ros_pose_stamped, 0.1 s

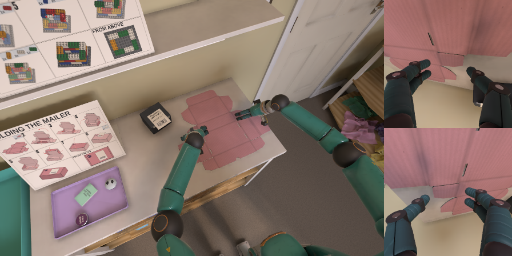R 695 -270 41, 47 24 -85, -12 97 21, 69, tips 0 -45 146, 12 41 147, -12 41 147. L 695 13 47, 54 -25 -81, 14 97 -21, 70, tips 0 45 146, 12 -41 147, -12 -41 147. Base. Camera 285 199 891, 45 -19 -87, -41 -91 -1
right_pose: {position: {x: 0.6948, y: -0.2703, z: 0.0413}, orientation: {x: -0.034, y: 0.960, z: 0.118, w: 0.251}}
right_gripper: {position: 0.0686}
right_thumb: {thumb_x: 0.0000, thumb_y: -0.0450, thumb_z: 0.1458}
right_index: {index_x: 0.0115, index_y: 0.0407, index_z: 0.1465}
right_middle: {middle_x: -0.0115, middle_y: 0.0406, middle_z: 0.1465}
left_pose: {position: {x: 0.6950, y: 0.0132, z: 0.0469}, orientation: {x: 0.036, y: 0.950, z: -0.120, w: 0.288}}
left_gripper: {position: 0.0698}
left_thumb: {thumb_x: 0.0000, thumb_y: 0.0455, thumb_z: 0.1461}
left_index: {index_x: 0.0115, index_y: -0.0414, index_z: 0.1469}
left_middle: {middle_x: -0.0115, middle_y: -0.0414, middle_z: 0.1469}
base: {forward: 0.0000, left: 0.0000, turn_left: 0.000}

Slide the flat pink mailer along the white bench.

right_pose: {position: {x: 0.6946, y: -0.2704, z: 0.0405}, orientation: {x: -0.033, y: 0.960, z: 0.118, w: 0.251}}
right_gripper: {position: 0.0592}
right_thumb: {thumb_x: 0.0000, thumb_y: -0.0410, thumb_z: 0.1458}
right_index: {index_x: 0.0115, index_y: 0.0397, index_z: 0.1465}
right_middle: {middle_x: -0.0115, middle_y: 0.0397, middle_z: 0.1465}
left_pose: {position: {x: 0.6953, y: 0.0132, z: 0.0462}, orientation: {x: 0.036, y: 0.949, z: -0.120, w: 0.288}}
left_gripper: {position: 0.0659}
left_thumb: {thumb_x: 0.0000, thumb_y: 0.0445, thumb_z: 0.1461}
left_index: {index_x: 0.0115, index_y: -0.0404, index_z: 0.1469}
left_middle: {middle_x: -0.0115, middle_y: -0.0404, middle_z: 0.1469}
base: {forward: 0.0000, left: 0.0001, turn_left: 0.000}
